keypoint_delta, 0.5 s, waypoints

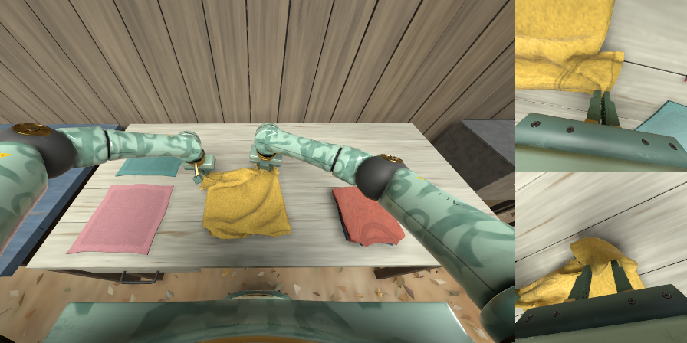R 29 538 440, -1 96 26, 99 5 -16, 35. L -216 569 440, -1 97 26, -100 -1 0, 4. Base. Head 0 52. Camera 1381, 0 79 61, 100 0 0

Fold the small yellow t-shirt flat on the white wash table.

R517469494500500500500500501 L500500501495500498504500498 B499500500
